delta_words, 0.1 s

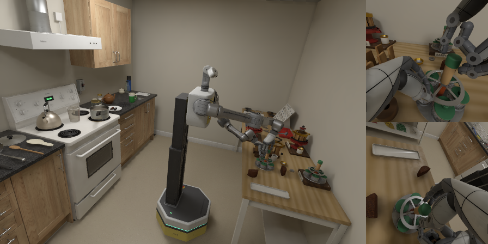R 803 775 1445, 24 96 12, -86 27 -44, 41, tips 14 22 134, 25 79 135, 6 79 135, -11 43 71. L 801 867 1496, 3 76 -65, -100 1 -3, 0, tips 19 -44 118, 20 -56 121, 7 -49 68, -11 -47 60. Base. Camera 1772, 3 37 93, 100 -9 0

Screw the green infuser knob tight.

R down 1 tipaway 0 close 1t500501500i500499500m500499500r501500500 L down 11 away 2 tipaway 0t499498501i500504499m500501501r500501500 B500500500
